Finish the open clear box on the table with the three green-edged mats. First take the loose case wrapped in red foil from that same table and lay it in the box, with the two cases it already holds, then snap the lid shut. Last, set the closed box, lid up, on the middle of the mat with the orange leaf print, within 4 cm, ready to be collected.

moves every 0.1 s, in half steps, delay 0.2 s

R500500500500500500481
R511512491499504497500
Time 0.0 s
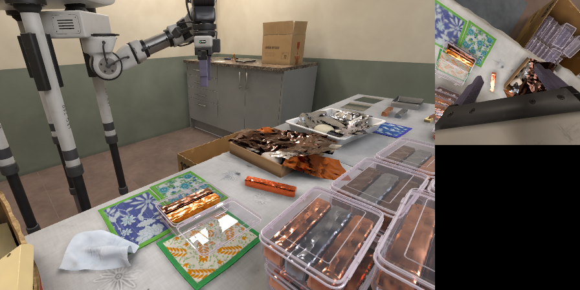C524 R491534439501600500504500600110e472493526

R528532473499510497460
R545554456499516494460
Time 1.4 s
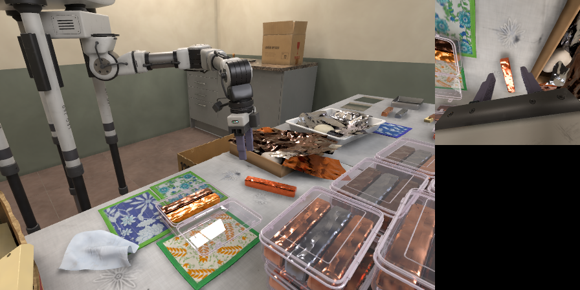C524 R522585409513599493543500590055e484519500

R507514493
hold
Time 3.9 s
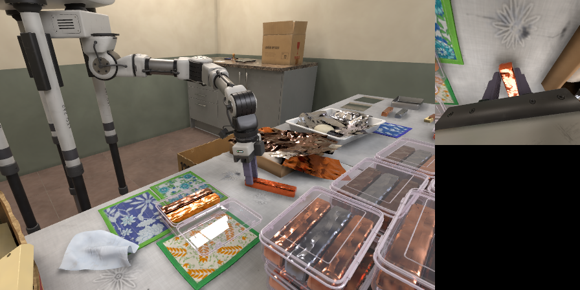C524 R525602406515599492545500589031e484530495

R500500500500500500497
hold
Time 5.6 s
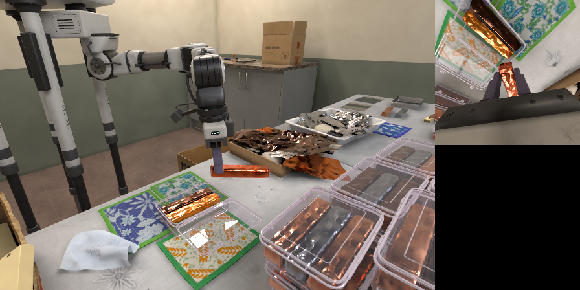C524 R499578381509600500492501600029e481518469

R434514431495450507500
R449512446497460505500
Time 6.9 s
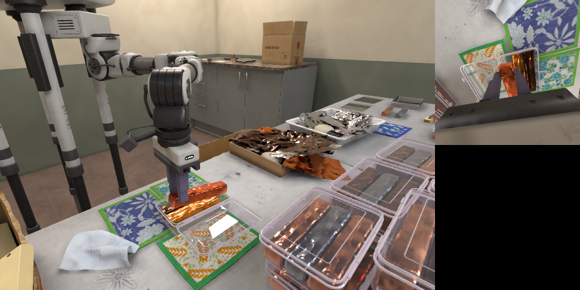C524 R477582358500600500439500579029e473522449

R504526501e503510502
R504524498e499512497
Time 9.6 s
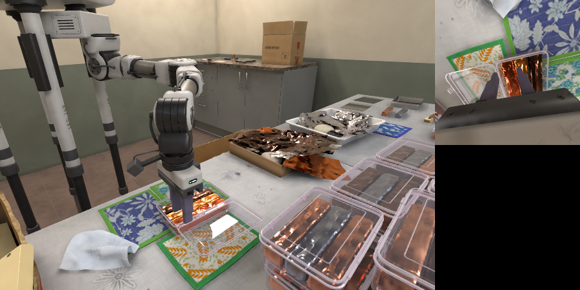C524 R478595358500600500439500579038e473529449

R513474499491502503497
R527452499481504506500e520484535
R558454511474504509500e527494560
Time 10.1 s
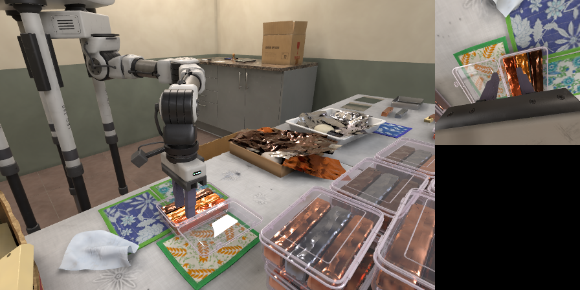C524 R481590358498600493440504580038e475527453

R600488527470504511500
R601496523469504510500
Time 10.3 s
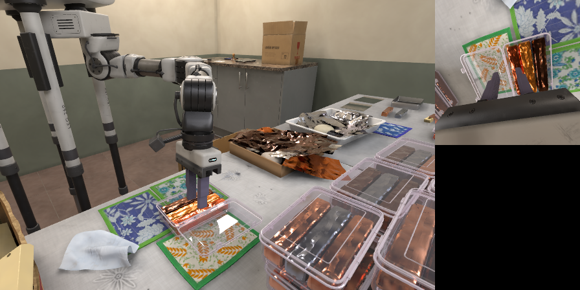C524 R489587360494598483441510580035e478528460

R600508517469504510500
R595528506469504513500e494538498
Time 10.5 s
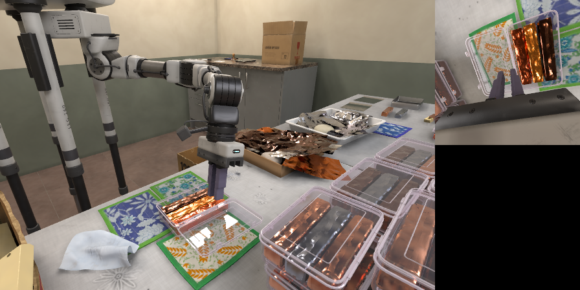C524 R500585363489596473442516580007e480531466

R580546496469504513500
R544566489474504514500
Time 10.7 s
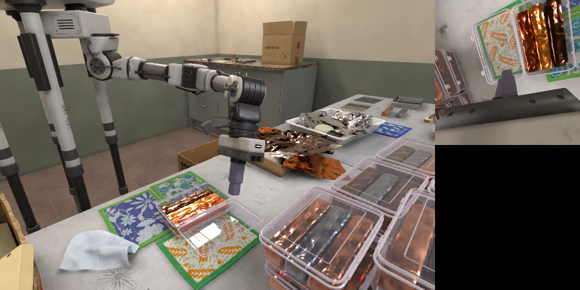C524 R510586365485592463442522579000e481535469

R509576487478506514500
R484556482484506513500
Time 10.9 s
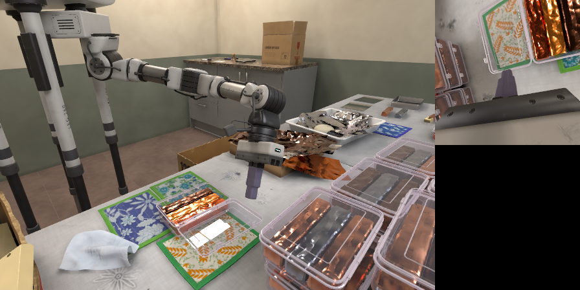C524 R519590365479586453442528577000e479539466

R475524480488506511500
R480500484493504507500
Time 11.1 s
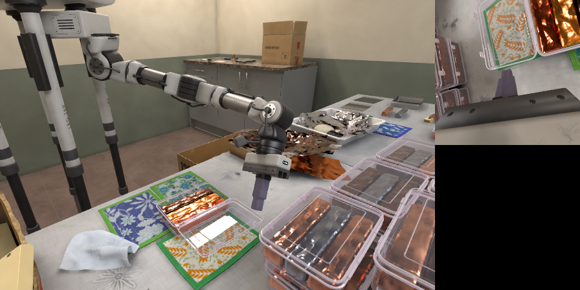C524 R521598363473581447442530576000e477545463

R488488492499502504500
R493466503507500505500
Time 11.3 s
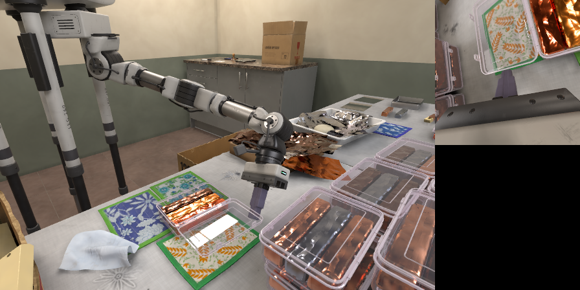C524 R519601362470578445442531575000e475547461

R489446512513500509500
R481436524520500516500
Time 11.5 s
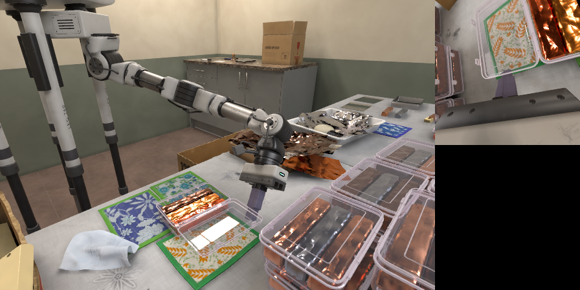C524 R517601360467576444443531576000e475547460

R472432534525500520500e511456498
R465432544524500519500e519462522
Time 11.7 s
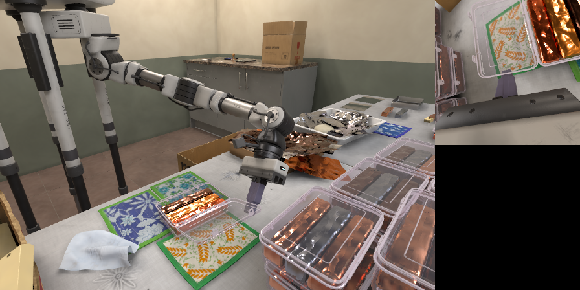C524 R516595362465577447442526577000e476544460

R458434554520500516500e522474549
R449458564517502511500e524494579
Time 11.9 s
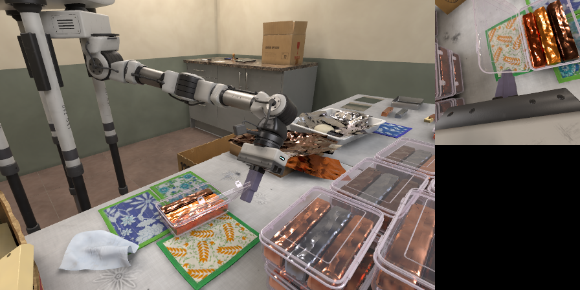C524 R513588365459579454440515579000e477540460

R441484569512502503500
R442504550514500490500
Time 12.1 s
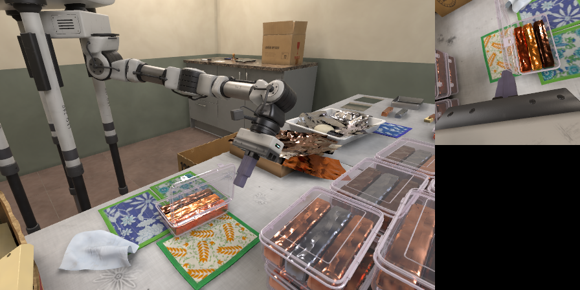C524 R509581370455580460439505579000e479537465

R447506522519500479500
R449508504524502472500
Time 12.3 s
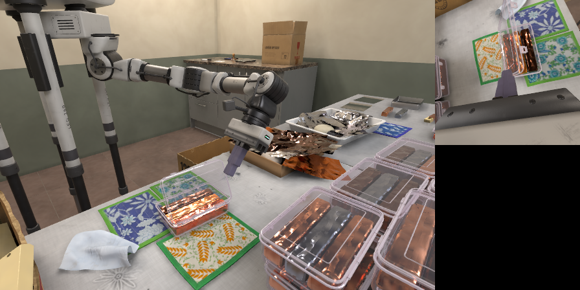C524 R505579376454581463439501580000e482538475

R454510500523500470500
R456518497523500470500
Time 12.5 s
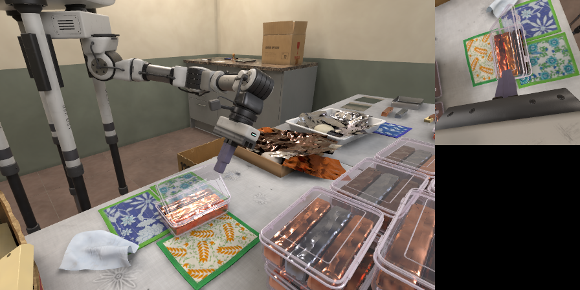C524 R498580380460586469439500579000e483537481

R456524494523500470500
R454530493525500471500e496466466
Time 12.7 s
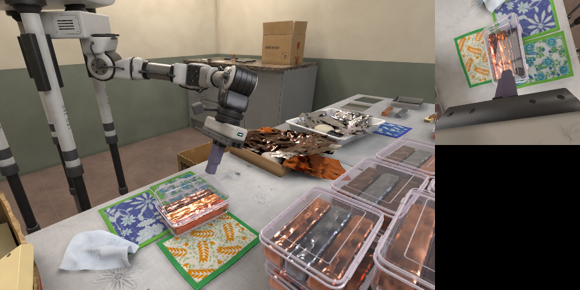C524 R493581380470593477439500579000e483534481

R457532492524500472500
R462528491519500476500
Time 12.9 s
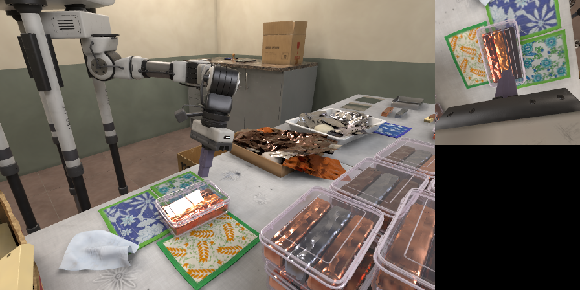C524 R488583380481597485439501579000e483531478

R470522494515500481500
R485512497508500488500
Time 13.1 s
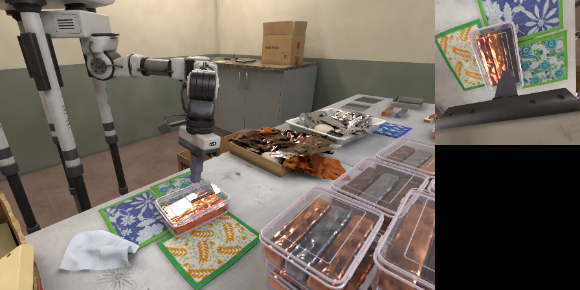C524 R484585379489599491439500579000e482527474

R494504498
hold
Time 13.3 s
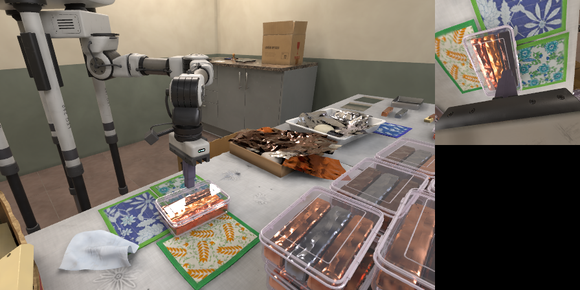C524 R480589378498600498439500579000e482526470

hold
R498512499502504501500
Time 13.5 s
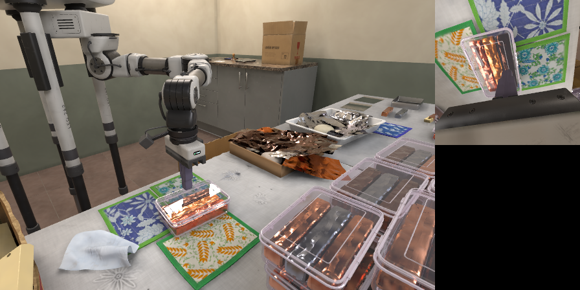C524 R479589378501600499439501579000e481526469

R498524499502506501500
R498526499
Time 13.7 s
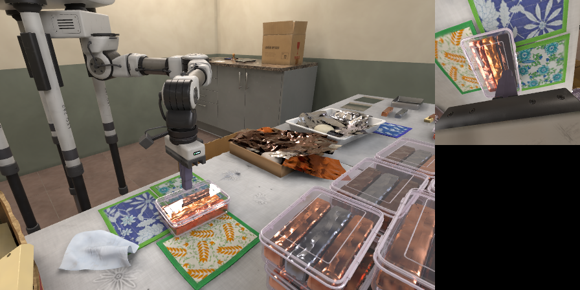C524 R479589378500600499439501579000e481526469

R500522500
R500518500
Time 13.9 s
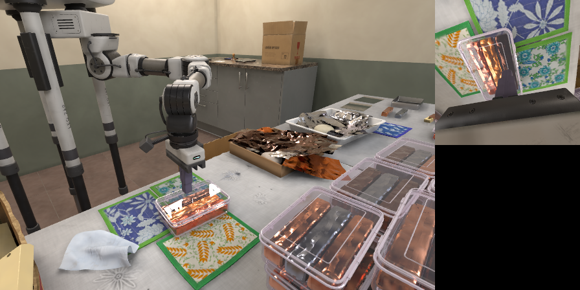C524 R479593378500600500441500581000e481527469

R500522500
hold
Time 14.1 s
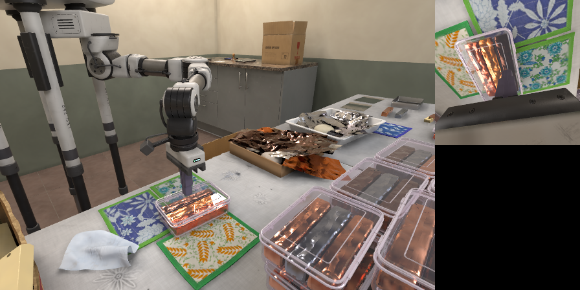C524 R479593378500600500441500581000e481528469

hold
hold
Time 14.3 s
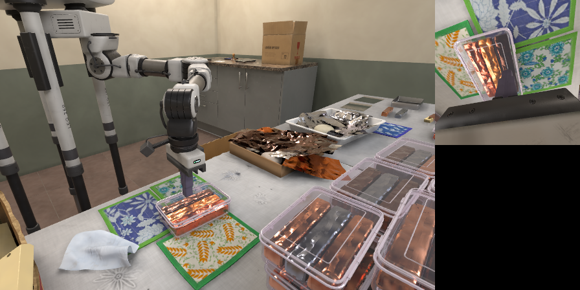C524 R479594377501600499441501581000e481529469

R497506505e501494506
R498494503502500501540
R501486498502500501540
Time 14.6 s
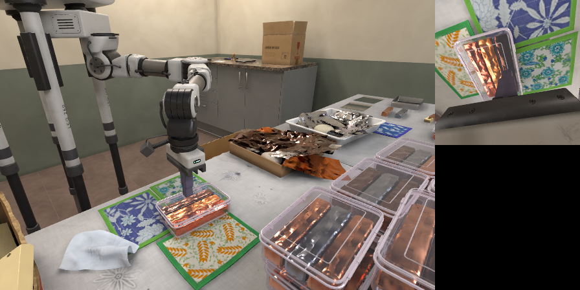C524 R479594377501600499441501581000e481529469

R506480492499500502540
R509484487499500502540
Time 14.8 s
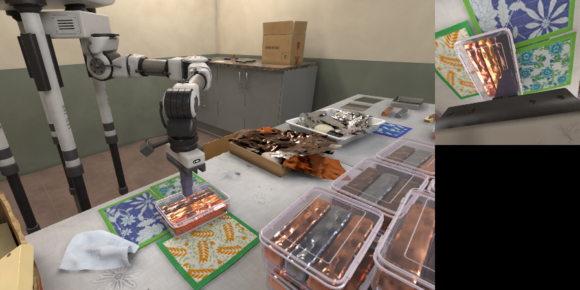C524 R479594378500600500441500581000e481528469

R512490482500500500540
R514494480500500500540
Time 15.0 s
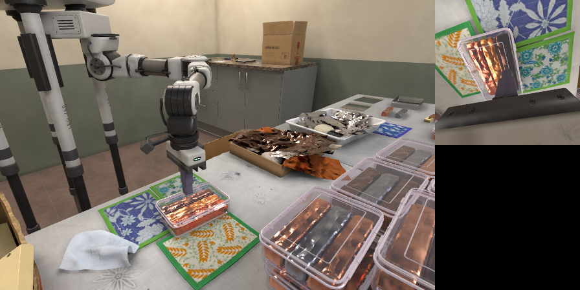C524 R479592377500600500441500581000e481527468

R514496483500500500540
R509498487500500500540
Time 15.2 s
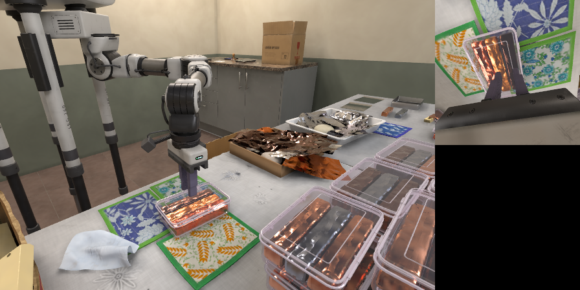C524 R481591375500600500441500581032e481527467

R506500492500500500540
R502502497500500500535
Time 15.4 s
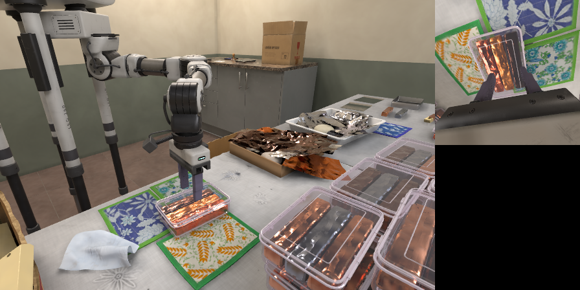C524 R482590374500600499441500581053e480527465

hold
R500500500
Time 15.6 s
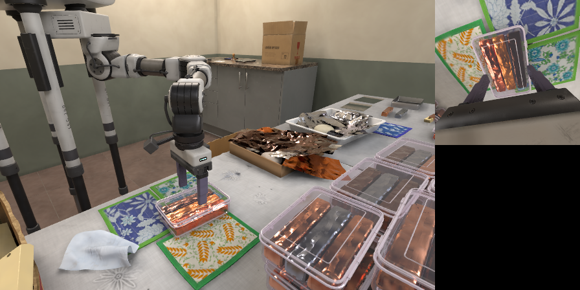C524 R483590372500600500441500581082e480527464

hold
R500502500
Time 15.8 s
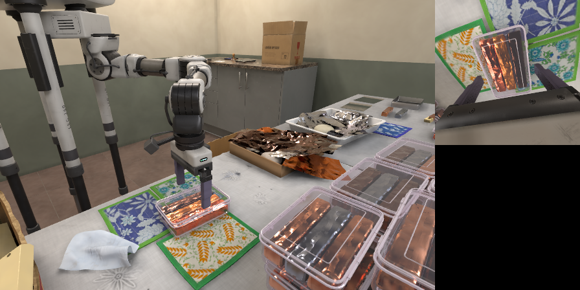C524 R483590372499600500441500581110e480527463

R501512498
R502522497
R502526497
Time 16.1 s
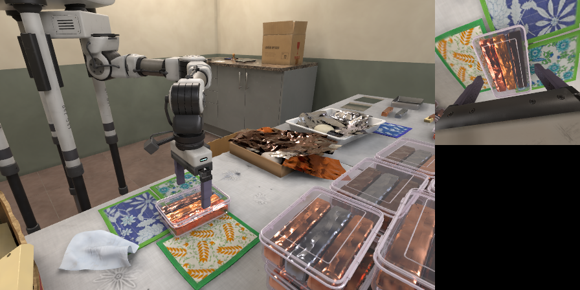C524 R483590372500600500441500581110e480527463

R501526498e498508499
R500530500e499508494
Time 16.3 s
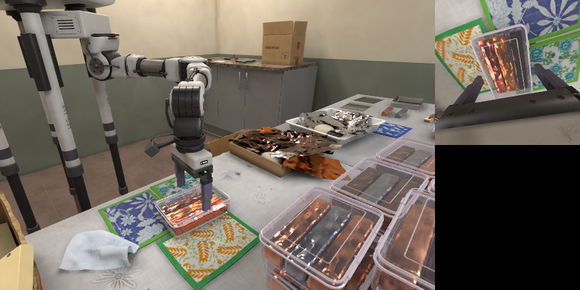C524 R483593372500600500441500581110e479528463

R500532500
R500524500
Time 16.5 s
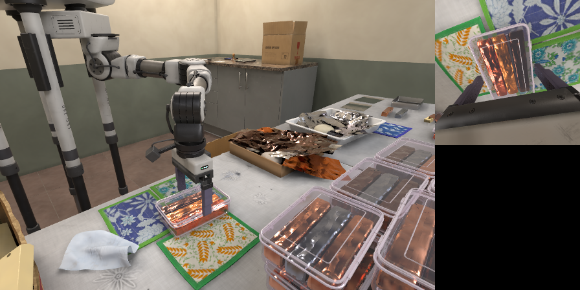C524 R483595372499600500441500581110e479529463

hold
hold
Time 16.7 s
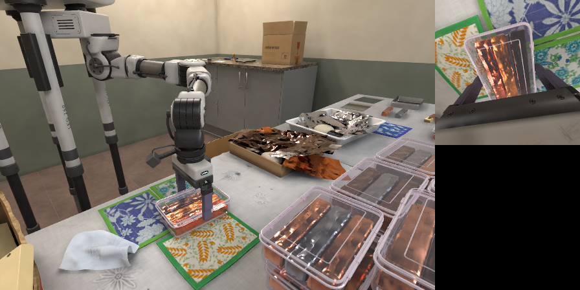C524 R483599372500600500441500581110e479531462

R500498500501500498497
hold
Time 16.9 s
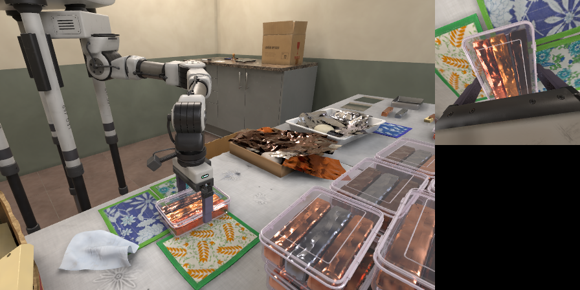C524 R483600372500600500441500581110e479531462

hold
hold
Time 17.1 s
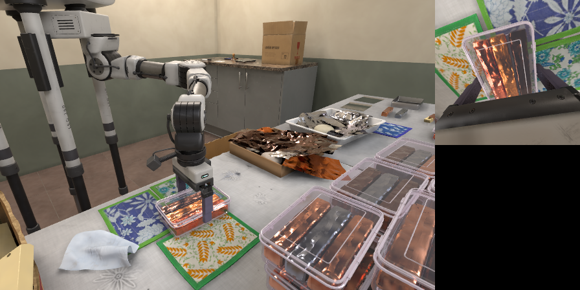C524 R483600372500600500441500581110e479531462

hold
R500500500500500500497
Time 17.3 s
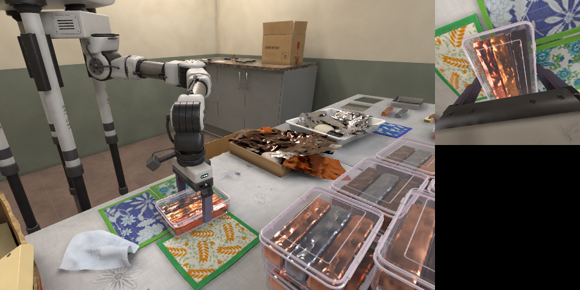C524 R483600372500600500441500581110e479531462

hold
R500500500500500500497
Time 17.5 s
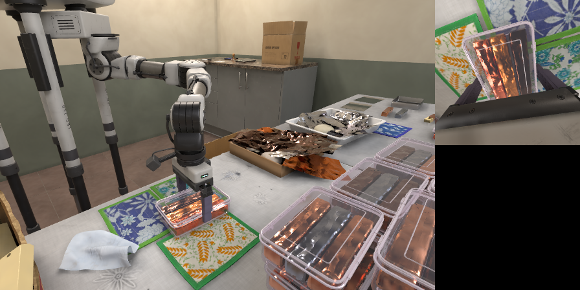C524 R483600372500600500441500581107e479531462

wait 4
R505478493
R510458482
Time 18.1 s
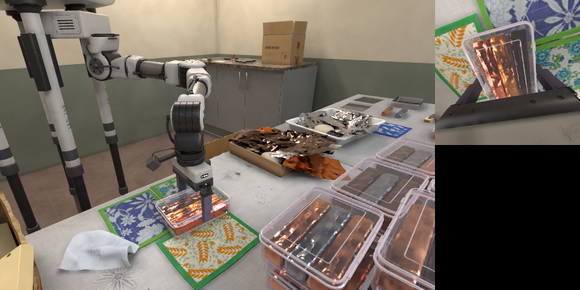C524 R483600372500600500441500581105e479531462

R524462454
R540480428
